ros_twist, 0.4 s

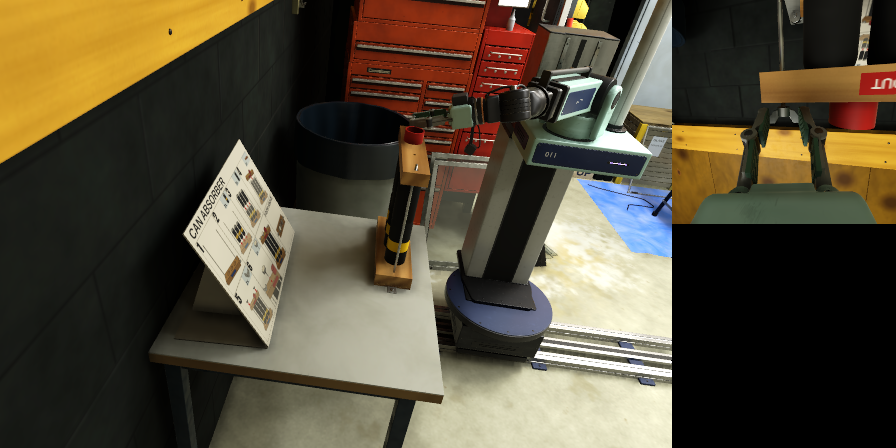R 394 -514 340, -16 -93 -34, 99 -17 0, 37. Camera 1521 -625 731, -84 -5 -54, -12 99 9

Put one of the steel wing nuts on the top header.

twist: {linear: {x: 0.000, y: 0.000, z: -0.010}, angular: {x: 0.00, y: 0.00, z: 0.00}}
gripper: {position: 0.048}
